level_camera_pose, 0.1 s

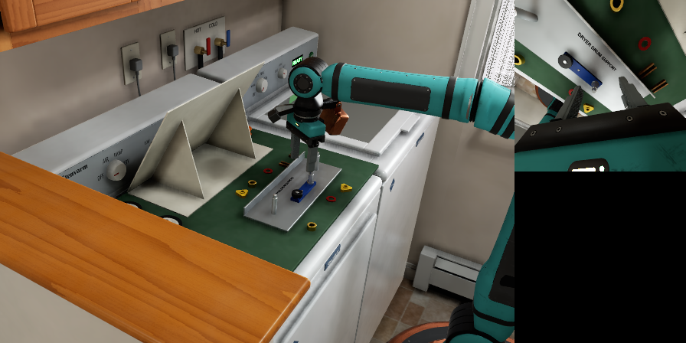R 138 653 1176, 0 100 -1, -46 0 89, 66. Camera 743, 2 51 86, 100 -3 0
R535663544500600499454500589066

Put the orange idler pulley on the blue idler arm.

R538661563500600500452500588066
